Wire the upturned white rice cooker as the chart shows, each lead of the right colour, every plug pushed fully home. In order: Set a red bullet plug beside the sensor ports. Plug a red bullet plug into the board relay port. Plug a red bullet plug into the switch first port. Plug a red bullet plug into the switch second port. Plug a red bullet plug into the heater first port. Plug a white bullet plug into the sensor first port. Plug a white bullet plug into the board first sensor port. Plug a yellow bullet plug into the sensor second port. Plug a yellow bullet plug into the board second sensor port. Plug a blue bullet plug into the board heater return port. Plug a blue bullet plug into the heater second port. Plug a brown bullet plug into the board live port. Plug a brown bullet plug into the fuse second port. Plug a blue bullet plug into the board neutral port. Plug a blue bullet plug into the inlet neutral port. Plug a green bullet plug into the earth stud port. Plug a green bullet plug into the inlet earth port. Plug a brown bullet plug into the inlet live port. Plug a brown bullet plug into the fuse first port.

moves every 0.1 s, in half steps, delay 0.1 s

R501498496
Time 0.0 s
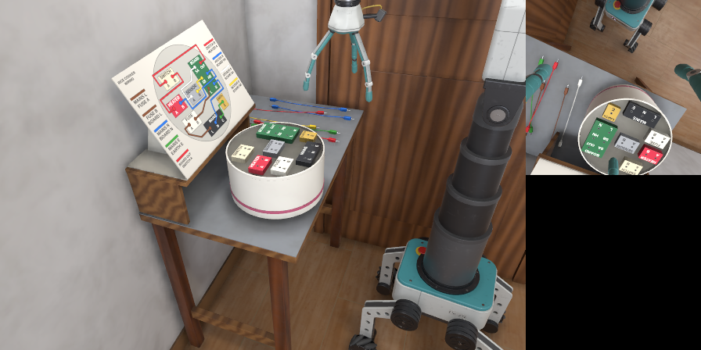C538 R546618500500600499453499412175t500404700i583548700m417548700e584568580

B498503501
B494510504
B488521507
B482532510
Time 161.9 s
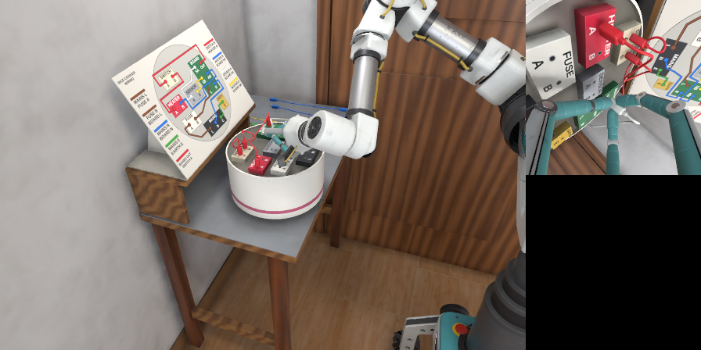C538 R500646483461549578473413541007t500491698i510505699m490505698e571566496

Rt500502500
hold
hold
Rt500502499i480497492
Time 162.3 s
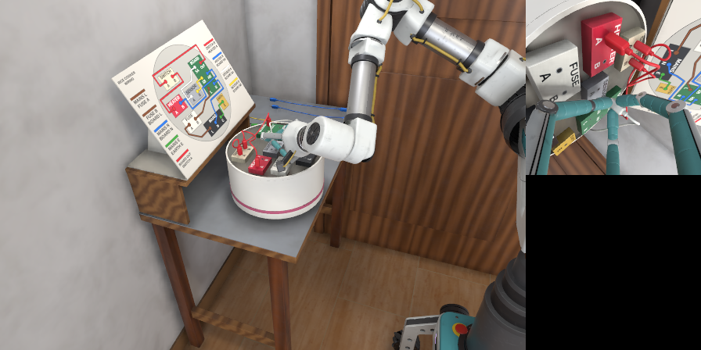C538 R499648482461549578474413541007t500491698i510505699m490505698e569568495

hold
R501498496
R499500496498500499500
R497504495496500501500
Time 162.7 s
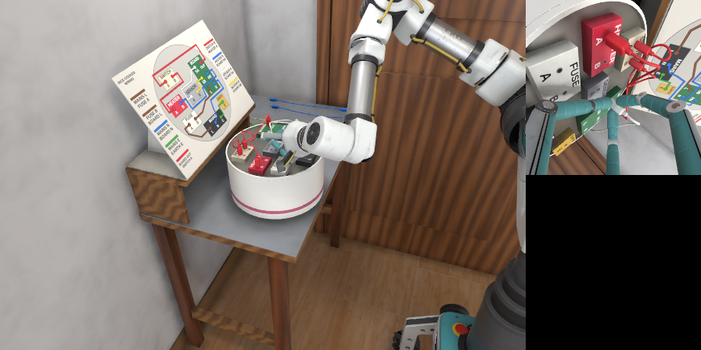C538 R499648482461549578473413541007t500492698i510505698m490505698e569568495

R497506497
R497510497e498502499
R499510497e497504501
R499510496e496504499
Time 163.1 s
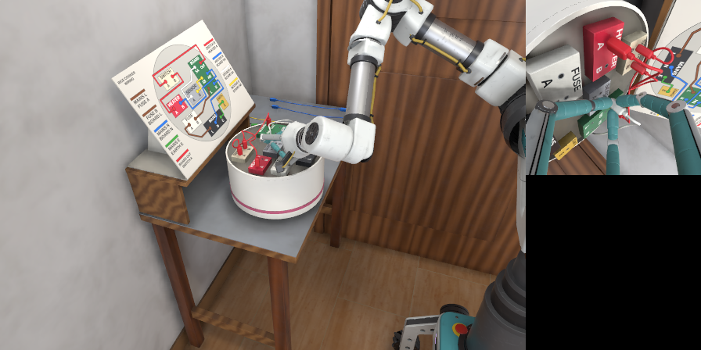C538 R499650482461550577474414543007t500492698i510505698m490505698e569569496

R501510498
R500510500t500501500
R501508498
R501508498
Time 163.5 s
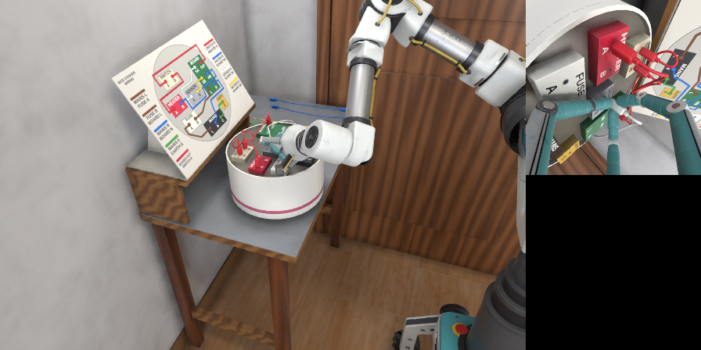C538 R499651482460550577474414543007t500492698i510505698m491505698e568569495

hold
hold
hold
Rt500503499i474493490m526491489
R499502497t500511495i466489484m533487483
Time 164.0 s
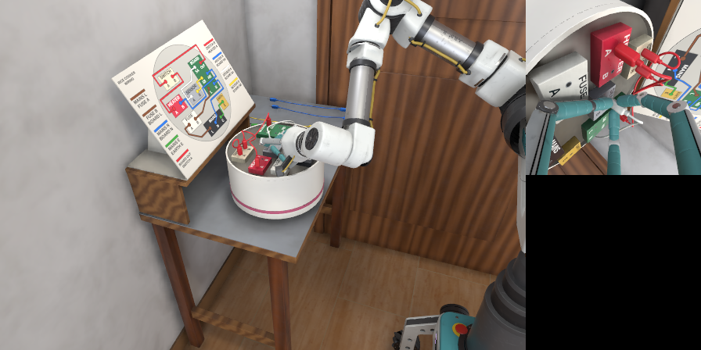C538 R499652482460550577474413543008t500493698i510506698m491507698e568570495

R499504497i465489483m535486482
R499506497i464489483
R500508500t500506499m533488484
R500508500t500504499i465490483
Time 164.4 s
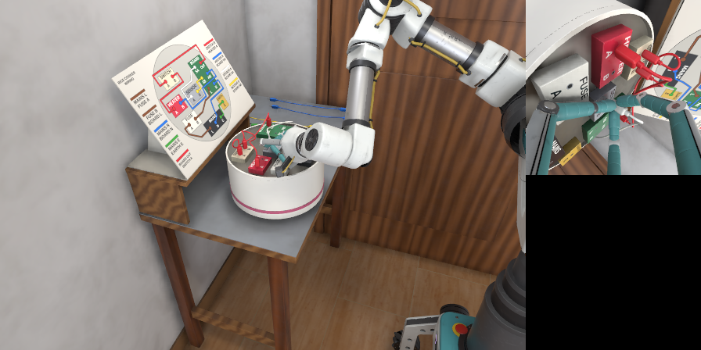C538 R499652481460550577474413543004t500498695i509506698m491507698e567570495

R500508500t500503500i465491484
hold
Rt500502500i465491484
hold
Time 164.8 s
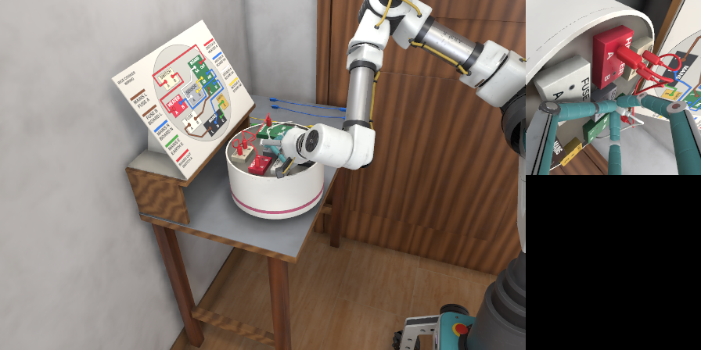C538 R499653481460550577474413543004t500499695i509506698m491508698e567571494

Rt500501500i465492483m533486483
hold
Rt500500501i464492483m534486483
R498506499
hold
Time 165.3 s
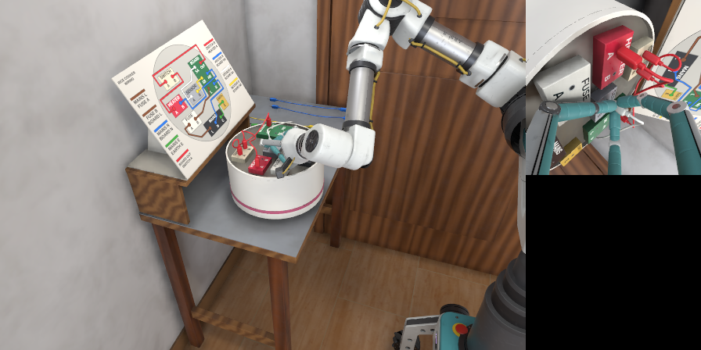C538 R499653481460550577474413542004t500498695i509507698m491508698e567571494

R498508499
R497510501m535487482
R498512499
hold
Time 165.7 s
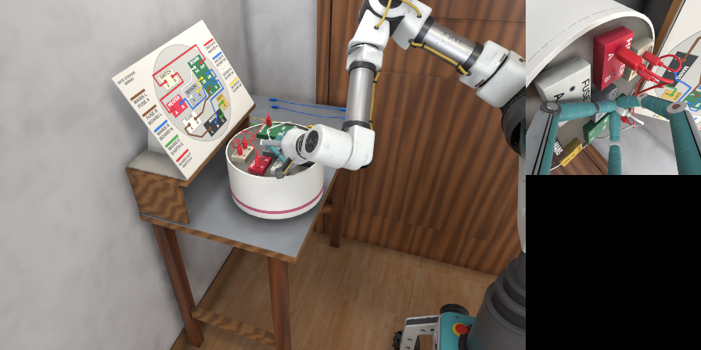C538 R498653481460550577474413543004t500498696i509507698m491508698e567571494

Ri465492484m535487483
R497512501t500499500i466492484m534487483
Ri467492485
hold
Ri466491484m535487483
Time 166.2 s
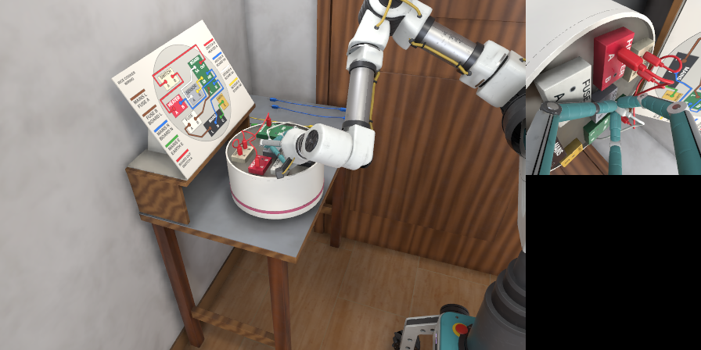C538 R498653481460550577474414543004t500499696i509507698m490509698e567571494

Ri464491483m535486482
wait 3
R496504499i479493492m522491491
R495500496t500499500i496499499m504498499
R495498496i501500500m499500500
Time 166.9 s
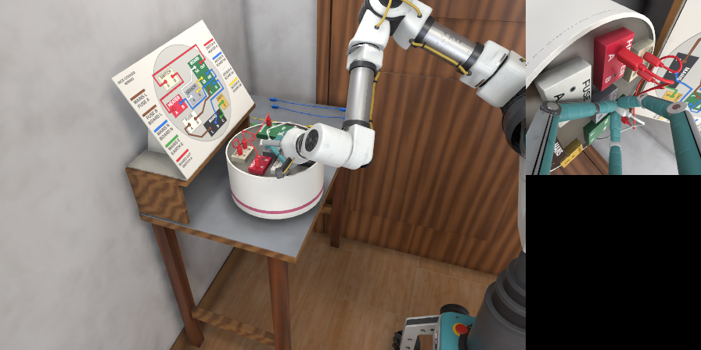C538 R498653481460551577473414543005t500499695i509507698m490509698e567571495

R497496497500500500500t500498500i501501500m500501500
R499484497493500496500i502501500m500500499
R498468499484500490500t500496500i503502500m500500499
R499452504466500482500i502501500
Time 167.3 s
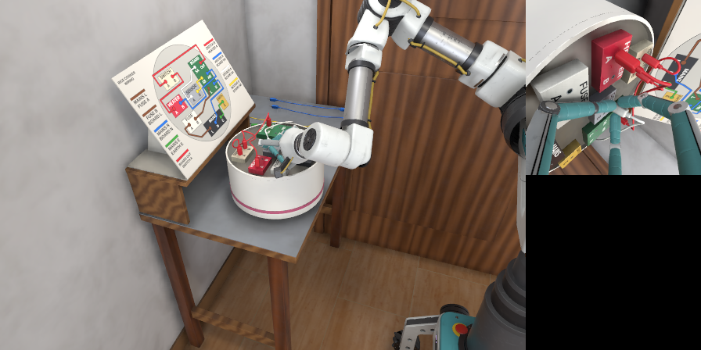C538 R498653481461552576473415544010t500497695i510508699m486511699e567571495

R497444509448498474500m501501500e563478576
R496450518433498467500
R495460521426496462500t500492504i500498501m498498501
R494472523428496463500m500496501
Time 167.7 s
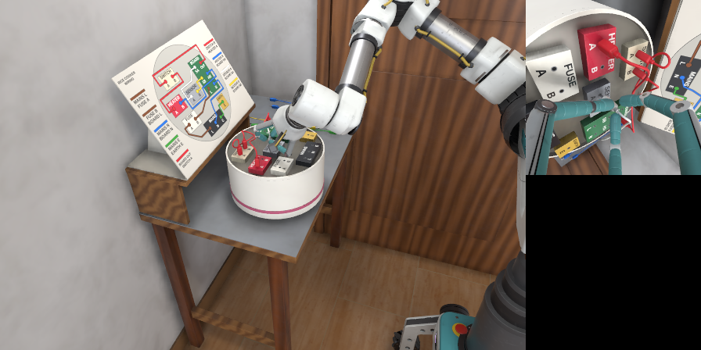C538 R498647481469573560462432563013t500494695i512509699m486511698e576567505

R495484521435496468500t500497503i498497501m501497501
R496492513456498479500t500503501i496497500m503498501
R498498506t500505500i495497500m504498500
R501502498t500505500i495497500m504497500
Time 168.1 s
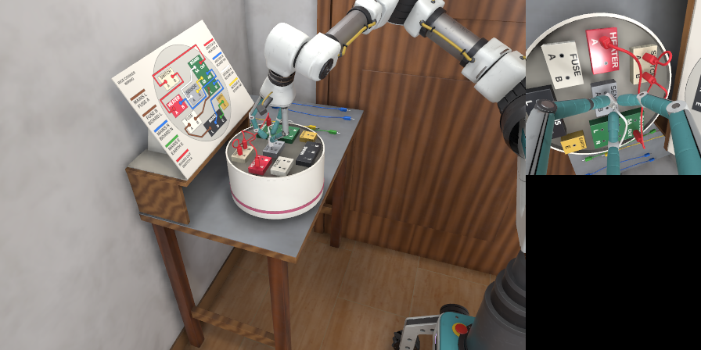C538 R498645483483594531452465580014t500488699i511506700m486508699e583572516

R501502496t500505500i496498500m505497500
R502508494t500505500i495497500
R501514496t500505500i495497500m501500500
R501520496t500506499i499499499
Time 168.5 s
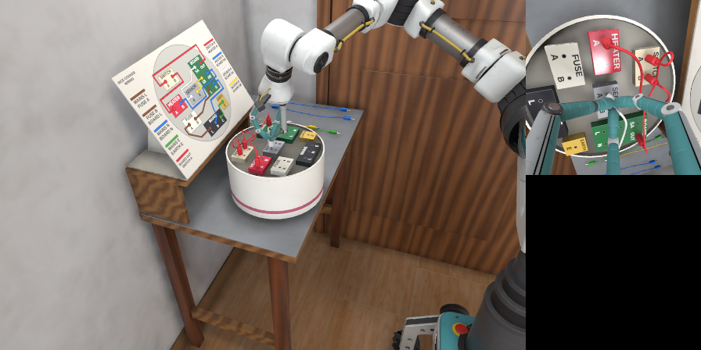C538 R498645483485596525451471582003t500495700i506504700m491505700e583572517

R501524496t500507497i490494495m509494496
R501524498t500508497i488492495m512492496
R500522500
R500524500
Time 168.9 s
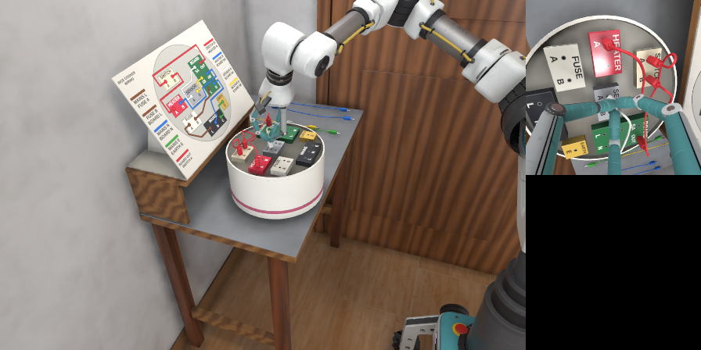C538 R498647482485596525451470582002t500498699i506505700m490508699e583573517

R500522500
R500516500t500502498i492494496m508493497e499504502
R500510500t500497499i497496498m506495499
R501504498t500488500i505501499m498499500
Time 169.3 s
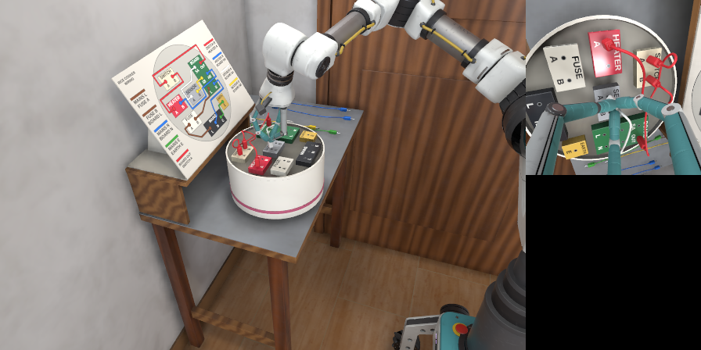C538 R498647482484595526451470582002t500498699i506505700m490508699e583573517

R503500497t500484501i510505500m493503500
R501492496i511506500m491503500
R501484496i507504500m493503500
Ri502501500m497501500
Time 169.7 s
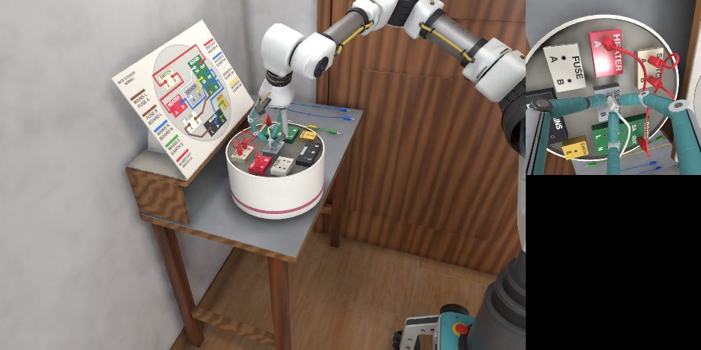C538 R498647482486596525451471582023t500482699i515509699m484509699e583573517

R503488497m501500500
hold
hold
R501498498
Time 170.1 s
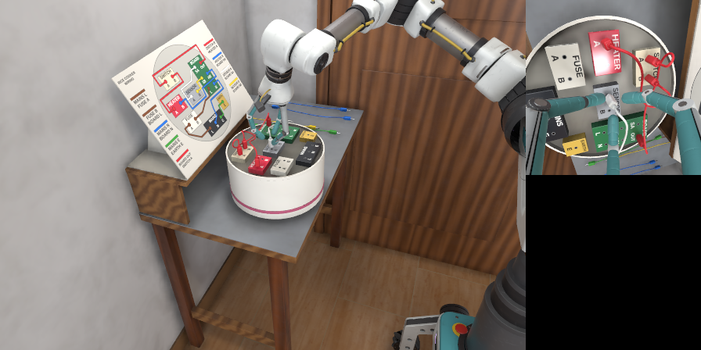C538 R498645482485596525451471582026t500481700i517510699m483510699e583572517

hold
R503500499t500505500i496498500m503498500
R506498502500498500500
R508498503t500505500i496498500m503498500
Rt500505500i496498500m503498500
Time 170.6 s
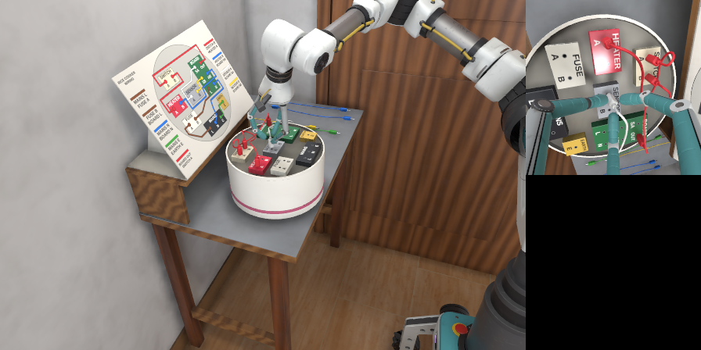C538 R498645483485596525451471582018t500486700i514508699m486508699e583572517

Rt500505500i496498500m503498500
Rt500505500i496498500m503498500
Rt500505500i496498500m503498500
Rt500505500i496498500m503498500
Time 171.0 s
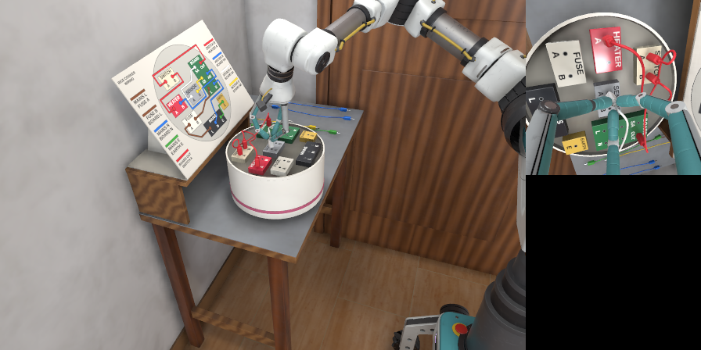C538 R498645483485596525450471582008t500492700i509505699m489506699e584572518

Rt500505500i496497500m504498500
Rt500505500i496497500
Rt500506500i496497500m504498501
R503500499i495496499m504498500
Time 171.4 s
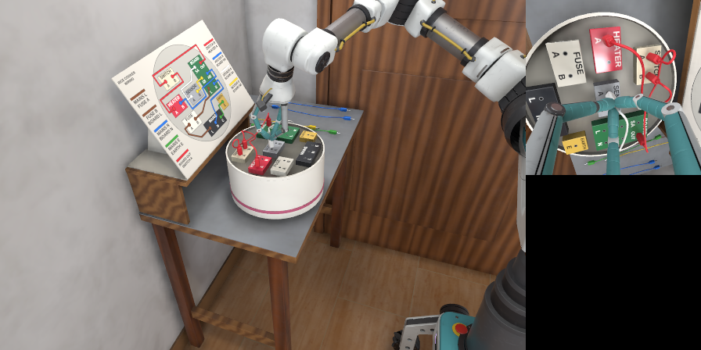C538 R499645483485596525450471582001t500496700i506504700m492505700e584572518

R503504499t500502499i494496499m505497499
R501510498i493495499m507496499
R501516498i497497499
R501524498t500509497i490493495m509495496
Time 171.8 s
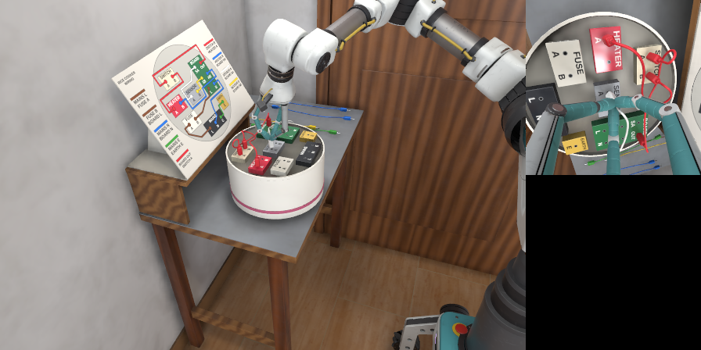C538 R499645483485596525450471582000t500497701i506504702m494504701e584572518

R502528501t500511496i487492494m510494495
R502528501499500497500
hold
hold
